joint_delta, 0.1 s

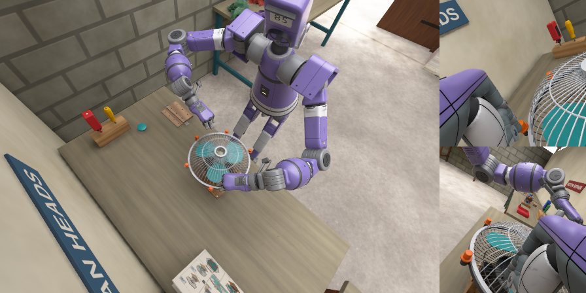R joints 86 56 -78 115 115 -47 -42, 380 -48 237, -8 30 -95, 7 95 30, 0, tips 21 44 80, 17 47 124, 6 43 74, -10 40 67. L joints 50 43 -18 97 78 -65 -24, 541 190 232, 16 -29 -94, -68 66 -32, 0, tips 21 -44 81, 17 -48 125, 6 -44 75, -10 -40 66. Torso joints 493. Base. Camera 806 340 1040, -41 -30 -86, -70 71 8

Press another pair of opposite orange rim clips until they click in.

R511502496436485525529500t500500501i500501500m500500501r500500500 L441563554538600463433500t500500500i500500500m500500500r500501501 T499 B500500500
